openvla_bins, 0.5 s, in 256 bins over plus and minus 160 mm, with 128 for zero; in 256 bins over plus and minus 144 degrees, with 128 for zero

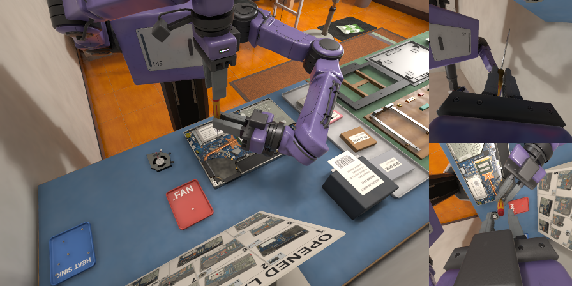R 2 -120 476, 4 62 78, 37 72 -59, 32. L 12 -56 551, -92 -29 27, -40 73 -56, 15. Base. Camera 1390, -4 -62 -78

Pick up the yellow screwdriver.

129 141 144 128 128 128 88 128 128 128 128 128 128 0 128 128 128
